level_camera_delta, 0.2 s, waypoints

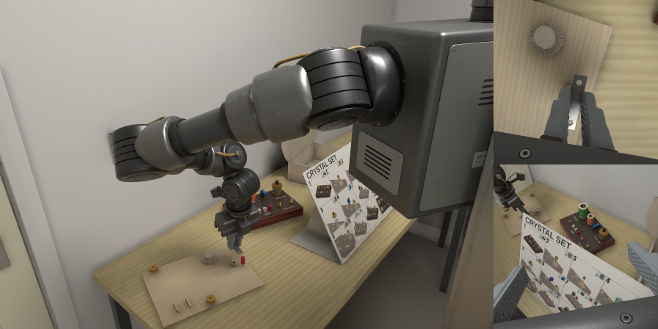R 402 308 1074, -84 54 1, -8 -14 99, 110. L -55 625 839, -13 97 21, 84 0 54, 13. Base. Camera 709, -1 42 91, 100 3 0

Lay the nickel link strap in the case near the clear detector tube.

R500500500 L507495524502520501495 B500500500
